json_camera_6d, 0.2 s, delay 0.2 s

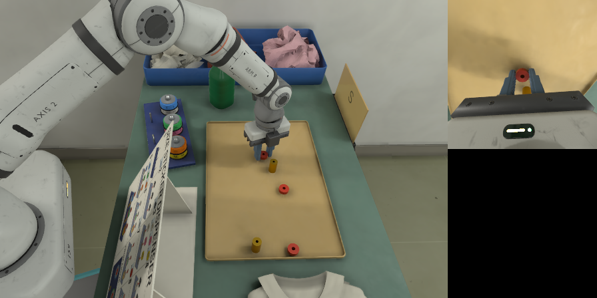R 112 13 922, -1 66 75, 93 -27 24, 26. Base. Camera 720, 1 -66 -75
{"arm": {"position": [0.112, 0.013, 0.922], "rotation": [-0.359, -0.701, 0.616, 0.933, -0.265, 0.242], "gripper": 0.026}, "base": [0.000, 0.000, 0.000]}

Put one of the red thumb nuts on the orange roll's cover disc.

{"arm": {"position": [0.066, -0.017, 0.892], "rotation": [-0.526, -0.641, 0.560, 0.851, -0.388, 0.355], "gripper": 0.023}, "base": [0.000, 0.000, 0.000]}
